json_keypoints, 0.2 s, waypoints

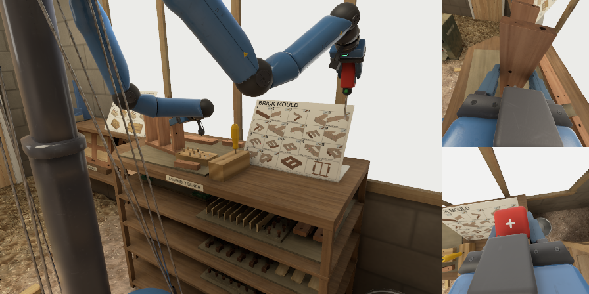R 716 -339 391, 68 18 -71, 25 -97 0, 46. L 469 344 176, -1 93 -37, 100 1 1, 64. Base. Camera -261 -782 455, 63 72 -30, 74 -67 -3
{"right": {"points": [634.2, -360.1, 476.3, 707.9, -306.8, 391.3, 724.5, -370.8, 391.3]}, "left": {"points": [470.0, 232.6, 219.8, 510.6, 344.9, 176.4, 427.0, 343.7, 175.6]}, "base": [0.0, 0.0, 0.000]}

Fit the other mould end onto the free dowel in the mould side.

{"right": {"points": [634.8, -358.5, 477.0, 710.2, -310.6, 392.0, 723.9, -365.4, 392.1]}, "left": {"points": [469.7, 234.4, 219.7, 517.1, 346.3, 175.2, 420.1, 345.0, 174.3]}, "base": [0.2, -0.3, 0.000]}
